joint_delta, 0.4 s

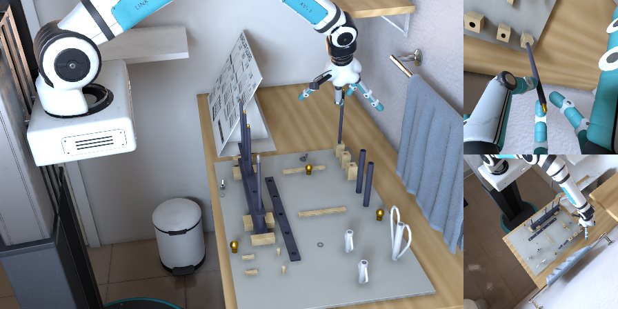R joints -12 58 71 25 36 -62, 761 212 957, 22 30 -93, 54 76 38, 26, tips 0 -21 146, 113 -36 129, 12 17 146, -12 17 146, -111 -36 131. Torso joints 801. Camera 199 -989 1635, 15 82 -55, 97 -22 -6

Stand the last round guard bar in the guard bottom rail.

R499550479518474479482t500511498i499501501m494492498r506492498l499499499
